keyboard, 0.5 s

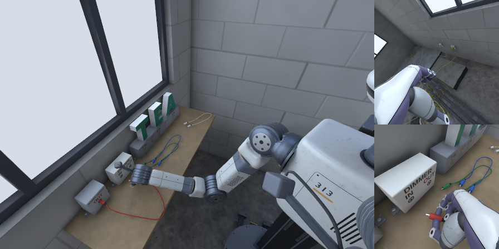R -264 758 465, -44 89 -12, 12 19 97, 1, tips 17 35 106, 19 57 108, 7 45 63, -10 42 56, -22 42 51. L 91 349 -12, 0 100 0, 79 0 61, 96, tips 15 12 123, 21 -106 124, 4 -106 125, -13 -107 122, -28 -104 102. Base. Camera 1593, 0 64 77, 100 0 0

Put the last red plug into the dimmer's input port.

R> a30 f3 w10 k3 e17 x1 thumb 0 -8 6 index -1 6 5 ring 0 1 -1 little 0 1 -1
